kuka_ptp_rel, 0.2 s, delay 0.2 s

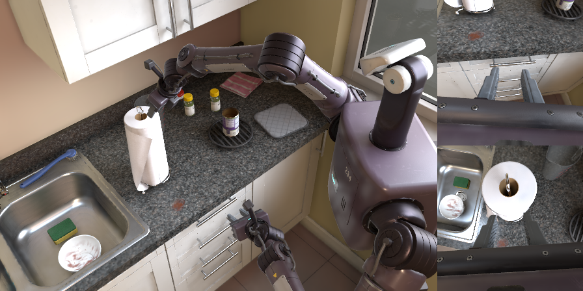R joints 141 -16 141 95 25 24 39, 612 -417 362, 41 -31 -86, -61 -79 0, 40. L joints 36 28 -84 109 -7 -29 -135, 380 -167 109, 36 -79 -50, -91 -41 0, 34. Torso joints 890. Camera 445 674 1235, -2 -72 -69, -100 7 -4

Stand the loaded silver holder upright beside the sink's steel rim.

END
